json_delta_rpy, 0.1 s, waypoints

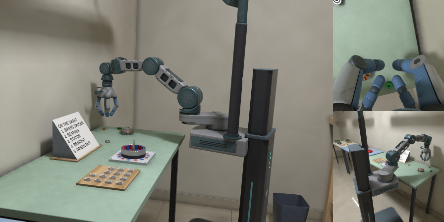R 697 141 119, 0 0 -100, 68 -74 0, 29, tips 0 -24 158, 24 0 157, 0 24 158, -24 0 158. Base. Camera -429 1643 456, 43 -89 -16, -89 -45 5

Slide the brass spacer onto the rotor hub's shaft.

{"arm": {"position": {"x": 54.3, "y": -44.4, "z": -45.2}, "rotation": {"roll": 0.3, "pitch": -0.5, "yaw": 0.7}, "thumb": {"thumb_x": 0.0, "thumb_y": -0.1, "thumb_z": 0.2}, "index": {"index_x": 0.4, "index_y": 0.0, "index_z": 0.1}, "middle": {"middle_x": 0.0, "middle_y": 0.4, "middle_z": 0.1}, "ring": {"ring_x": -0.5, "ring_y": 0.0, "ring_z": 0.2}}, "base": {"forward": 0.1, "left": 0.0, "turn_left": 0.0}}
